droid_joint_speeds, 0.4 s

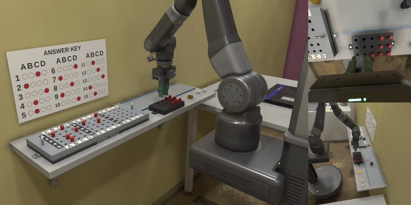R joints 6 33 103 1 45 -6, 461 -103 91, 0 1 -100, -1 -100 -1, 22. Torso joints 487. Base. Camera -270 814 498, 61 -71 -36, -76 -65 1

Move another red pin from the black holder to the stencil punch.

[0.28, 0.13, 0.00, 0.00, -0.13, -0.28, 0.80, 0.000, 0.000, 0.000, 0.000]
